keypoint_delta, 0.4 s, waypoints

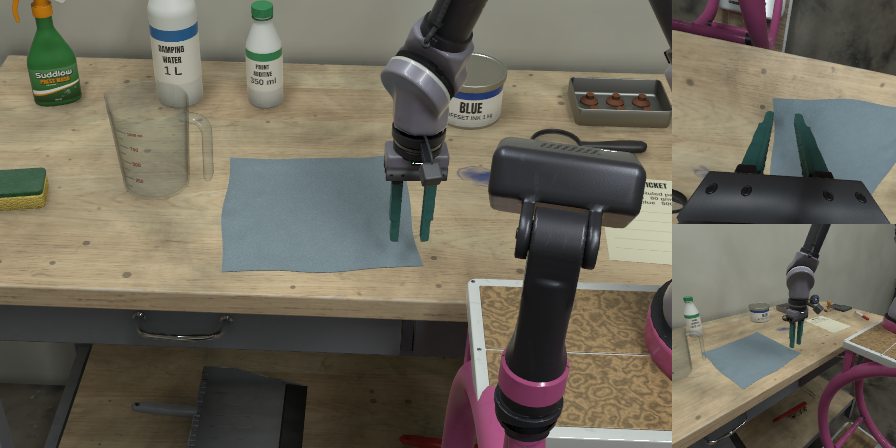R 109 861 1103, -2 100 0, -100 -2 -4, 30. Camera 1809, 0 61 79, 100 -1 0

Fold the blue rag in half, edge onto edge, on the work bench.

R508534496502501501502501501
